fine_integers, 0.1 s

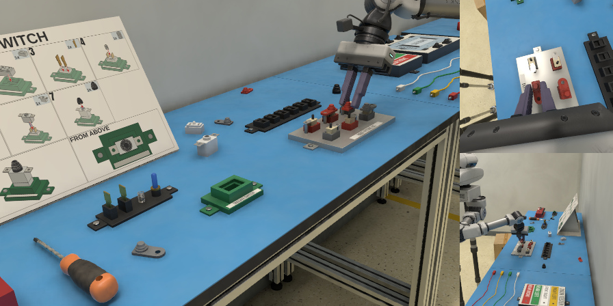R 562 -39 70, 0 52 -85, 100 -1 -1, 18. Base. Camera 76 815 379, 65 -65 -40, -72 -69 -6
56184,-3851,7026,-19265,-18961,-5312,1795,0,0,0

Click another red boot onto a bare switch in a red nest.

56118,-4063,6726,-19173,-19036,-5286,895,-24,0,0
